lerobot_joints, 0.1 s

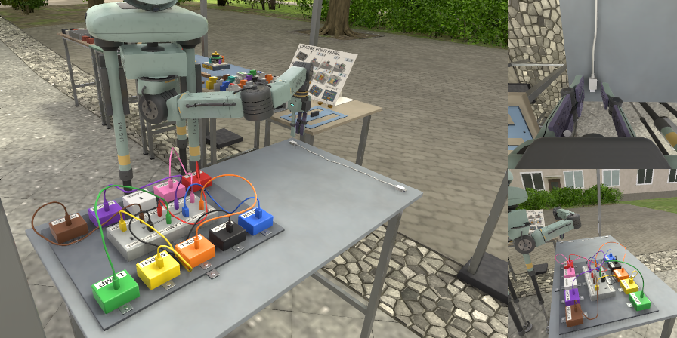R joints -42 99 -85 93 -81 95 -66, 240 539 64, 0 0 -100, 36 -93 0, 29. Torso joints 617. Base. Camera 1501 -171 628, -82 34 -46, 37 93 3
{"j1.pos": -41.5, "j2.pos": 99.2, "j3.pos": -85.0, "j4.pos": 92.7, "j5.pos": -80.5, "j6.pos": 94.6, "j7.pos": -66.0, "grip.pos": 24, "t1.pos": 617.5, "forward.pos": 0.0, "left.pos": 0.0, "turn_left.pos": 0.0}

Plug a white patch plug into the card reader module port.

{"j1.pos": -41.4, "j2.pos": 98.7, "j3.pos": -85.4, "j4.pos": 92.8, "j5.pos": -81.0, "j6.pos": 94.2, "j7.pos": -66.1, "grip.pos": 24, "t1.pos": 617.4, "forward.pos": 0.0, "left.pos": 0.0, "turn_left.pos": 0.0}
